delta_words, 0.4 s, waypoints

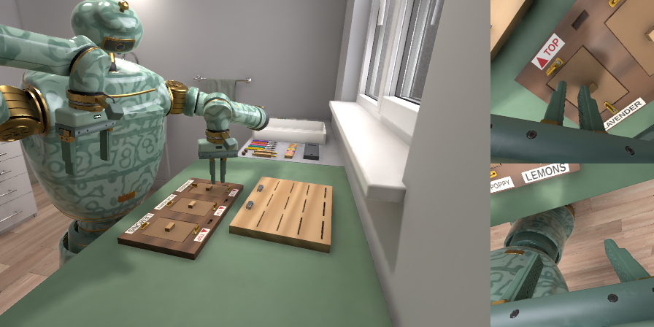R -338 208 570, -15 99 4, -27 0 -96, 84. L -75 327 768, 0 100 1, -97 0 -24, 17. Base. Camera 377, 1 34 94, 100 -2 0

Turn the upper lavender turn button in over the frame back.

R right 1 down 1 tipaway 0 L right 34 down 1 near 5 cw 29 B500500500
